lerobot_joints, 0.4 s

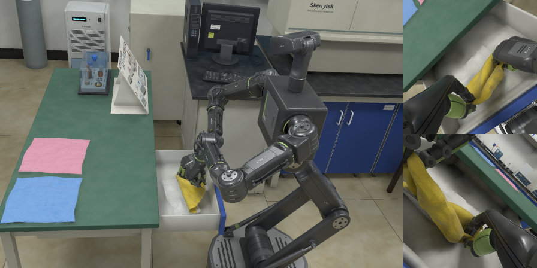R joints 47 41 -94 116 4 -68 85, 389 -98 696, 5 1 -100, 98 17 6, 9, tips 15 35 124, 23 59 125, 6 59 125, -10 40 64, -21 39 58. L joints 70 29 -92 112 62 -85 82, 352 48 795, -49 3 -87, -87 6 49, 0, tips 14 -37 125, 23 -50 126, 6 -50 127, -10 -43 56, -22 -42 51. Torso joints 382. Base. Camera 626 1368 1918, -16 -82 -55, -99 13 9
{"right_j1.pos": 46.6, "right_j2.pos": 40.7, "right_j3.pos": -94.2, "right_j4.pos": 115.9, "right_j5.pos": 3.8, "right_j6.pos": -68.3, "right_j7.pos": 84.7, "right_grip.pos": 9, "right_thumb_x.pos": 15.3, "right_thumb_y.pos": 35.3, "right_thumb_z.pos": 123.5, "right_index_x.pos": 23.2, "right_index_y.pos": 58.9, "right_index_z.pos": 125.0, "right_middle_x.pos": 5.8, "right_middle_y.pos": 58.8, "right_middle_z.pos": 124.7, "right_ring_x.pos": -9.7, "right_ring_y.pos": 40.3, "right_ring_z.pos": 64.4, "right_little_x.pos": -21.4, "right_little_y.pos": 38.9, "right_little_z.pos": 58.2, "left_j1.pos": 70.2, "left_j2.pos": 28.6, "left_j3.pos": -91.6, "left_j4.pos": 112.3, "left_j5.pos": 62.3, "left_j6.pos": -85.1, "left_j7.pos": 81.6, "left_grip.pos": 0, "left_thumb_x.pos": 13.5, "left_thumb_y.pos": -36.9, "left_thumb_z.pos": 125.4, "left_index_x.pos": 22.7, "left_index_y.pos": -50.0, "left_index_z.pos": 125.6, "left_middle_x.pos": 5.8, "left_middle_y.pos": -50.1, "left_middle_z.pos": 126.9, "left_ring_x.pos": -10.0, "left_ring_y.pos": -43.0, "left_ring_z.pos": 55.8, "left_little_x.pos": -21.9, "left_little_y.pos": -41.5, "left_little_z.pos": 50.8, "t1.pos": 381.9, "forward.pos": 0.0, "left.pos": 0.0, "turn_left.pos": 0.0}

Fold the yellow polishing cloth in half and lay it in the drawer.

{"right_j1.pos": 46.5, "right_j2.pos": 40.7, "right_j3.pos": -94.3, "right_j4.pos": 115.8, "right_j5.pos": 3.8, "right_j6.pos": -68.2, "right_j7.pos": 84.8, "right_grip.pos": 9, "right_thumb_x.pos": 15.4, "right_thumb_y.pos": 35.4, "right_thumb_z.pos": 123.8, "right_index_x.pos": 23.3, "right_index_y.pos": 59.2, "right_index_z.pos": 124.5, "right_middle_x.pos": 5.8, "right_middle_y.pos": 58.6, "right_middle_z.pos": 124.7, "right_ring_x.pos": -9.8, "right_ring_y.pos": 40.4, "right_ring_z.pos": 64.1, "right_little_x.pos": -21.1, "right_little_y.pos": 38.8, "right_little_z.pos": 58.2, "left_j1.pos": 68.7, "left_j2.pos": 29.8, "left_j3.pos": -92.5, "left_j4.pos": 112.7, "left_j5.pos": 59.7, "left_j6.pos": -83.4, "left_j7.pos": 81.6, "left_grip.pos": 0, "left_thumb_x.pos": 17.7, "left_thumb_y.pos": -63.4, "left_thumb_z.pos": 115.0, "left_index_x.pos": 20.0, "left_index_y.pos": -38.0, "left_index_z.pos": 121.0, "left_middle_x.pos": 4.9, "left_middle_y.pos": -36.4, "left_middle_z.pos": 119.5, "left_ring_x.pos": -10.1, "left_ring_y.pos": -43.3, "left_ring_z.pos": 55.6, "left_little_x.pos": -21.4, "left_little_y.pos": -41.1, "left_little_z.pos": 51.4, "t1.pos": 381.9, "forward.pos": -0.1, "left.pos": 0.0, "turn_left.pos": 0.0}
